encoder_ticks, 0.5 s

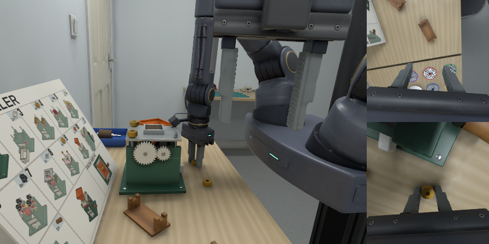R joints -25 55 -22 128 -39 4 23, 325 -145 15, 0 0 -100, 44 -90 0, 29. L joints 36 5 27 107 -24 67 -105, 374 331 292, 0 0 -100, -96 27 0, 60. Torso joints 528. Base. Camera 490 553 345, -16 -95 -27, -99 15 6
1769,2675,1803,3507,1609,2088,2314,29,2456,2108,2359,3267,1772,2811,853,60,528,0,0,2048

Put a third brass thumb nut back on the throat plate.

1777,2643,1818,3516,1602,2110,2301,12,2456,2108,2359,3267,1772,2810,852,60,528,0,0,2048
